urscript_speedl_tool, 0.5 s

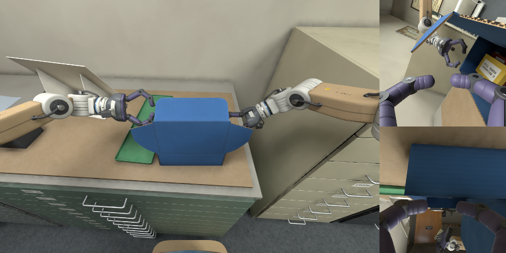R 132 445 409, -80 60 -3, 3 -1 -100, 35, tips 0 -27 131, 0 25 131. L -114 321 385, 100 9 0, -8 89 -46, 19, tips 0 18 130, 0 -18 130. Base. Head 0 46. Camera 552, 0 72 69, 100 0 0

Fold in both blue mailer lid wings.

speedl(in_tool([0.016, 0.080, -0.112, -0.37, -0.42, -0.20]), a=5) # right
rq_move(205) # right
set_thumb([0.000, 0.006, -0.003]) # right
set_index([0.000, -0.009, -0.004]) # right
speedl(in_tool([0.030, -0.008, -0.092, -0.15, 0.05, 1.16]), a=5) # left
rq_move(212) # left
set_thumb([0.000, 0.002, 0.000]) # left
set_index([0.000, 0.000, 0.000]) # left
set_base([0.000, 0.000, 0.000])
set_head([0.00, 0.00])
